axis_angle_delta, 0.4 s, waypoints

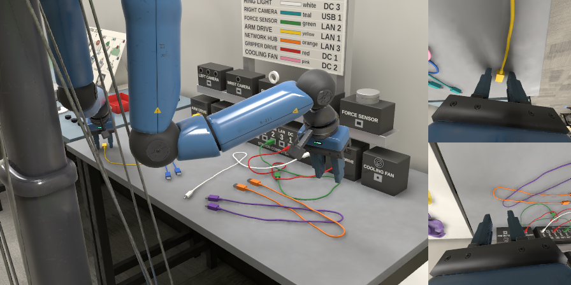R 392 -327 176, 34 7 -94, -22 97 -1, 34. L 308 572 17, 21 37 -91, -87 49 0, 34. Base. Camera -410 -921 654, 58 72 -38, 76 -65 -5

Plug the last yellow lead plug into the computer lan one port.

left position: 0.0 0.0 0.0; rotation: -0.33 0.23 -0.92 0.1; gripper: 0.2
base: 0.0 0.0 0.0
